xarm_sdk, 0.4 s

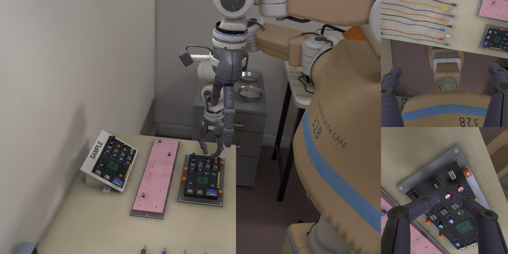R 270 -422 63, 0 1 -100, -69 73 1, 14, tips 0 -15 145, 0 16 146. L 346 9 470, 0 0 -100, 0 -100 0, 126, tips 0 75 146, 0 -74 147. Base. Camera 493 626 848, -12 -83 -54, -99 11 6
right.set_servo_cartesian([270.4, -422.1, 63.1, 179.7, 0.1, -136.7])
right.set_gripper_position(96)
right.move_thumb(0.0, -15.1, 144.9)
right.move_index(0.0, 15.7, 145.9)
left.set_servo_cartesian([346.3, 8.9, 470.4, -179.9, 0.1, 0.0])
left.set_gripper_position(850)
left.move_thumb(0.0, 74.6, 146.0)
left.move_index(0.0, -74.1, 146.5)
base.move(0.0, 0.0, 0.0)

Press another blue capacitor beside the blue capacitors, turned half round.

right.set_servo_cartesian([351.1, -488.5, 63.5, 179.7, -0.1, -98.1])
right.set_gripper_position(122)
right.move_thumb(0.0, -17.4, 145.9)
right.move_index(0.0, 17.4, 146.9)
left.set_servo_cartesian([347.0, 8.3, 470.1, -179.8, 0.2, 0.0])
